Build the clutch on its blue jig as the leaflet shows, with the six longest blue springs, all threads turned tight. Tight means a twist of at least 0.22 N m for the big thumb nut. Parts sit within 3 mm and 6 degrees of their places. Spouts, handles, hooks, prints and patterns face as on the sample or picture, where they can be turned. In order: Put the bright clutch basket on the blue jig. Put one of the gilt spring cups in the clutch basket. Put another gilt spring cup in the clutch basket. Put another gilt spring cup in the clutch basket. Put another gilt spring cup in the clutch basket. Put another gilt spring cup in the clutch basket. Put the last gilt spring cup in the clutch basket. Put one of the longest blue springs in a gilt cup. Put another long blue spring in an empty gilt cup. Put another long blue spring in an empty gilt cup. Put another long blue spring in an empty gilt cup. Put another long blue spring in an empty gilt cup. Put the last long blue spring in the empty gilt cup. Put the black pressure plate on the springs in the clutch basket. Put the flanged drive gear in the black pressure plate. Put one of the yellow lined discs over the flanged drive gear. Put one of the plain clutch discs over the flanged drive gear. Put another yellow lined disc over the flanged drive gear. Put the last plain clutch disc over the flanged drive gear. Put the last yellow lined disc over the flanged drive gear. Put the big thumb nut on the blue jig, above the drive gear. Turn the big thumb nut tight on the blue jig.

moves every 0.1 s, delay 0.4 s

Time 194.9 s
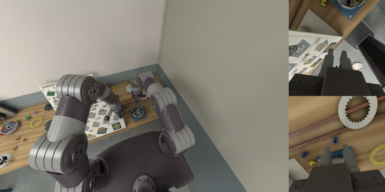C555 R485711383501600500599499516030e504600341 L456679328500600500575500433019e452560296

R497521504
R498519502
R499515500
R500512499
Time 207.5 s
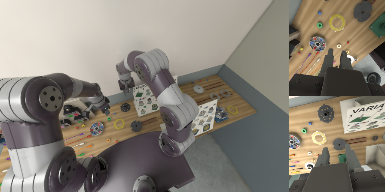C555 R472651359500600500594500533040e506552313 L439651322500600500575500433019e443542276

R497514502
R492530506
R488541509
R486547510
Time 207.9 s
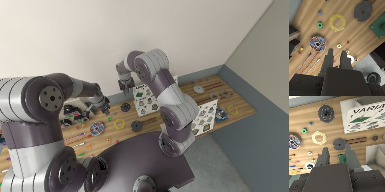C555 R473651359500600500594500533040e507552313 L439651322500600500575500433019e444542276

R486549510
R487549509
R487549509
R486549510
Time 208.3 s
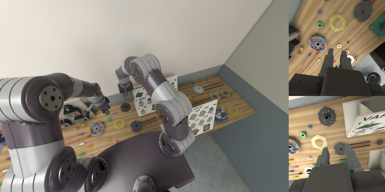C555 R469665362501600499594500533040e501560319 L439651322500600500575500433019e443542276

R486549510
R486549509
R488544509
R491535507
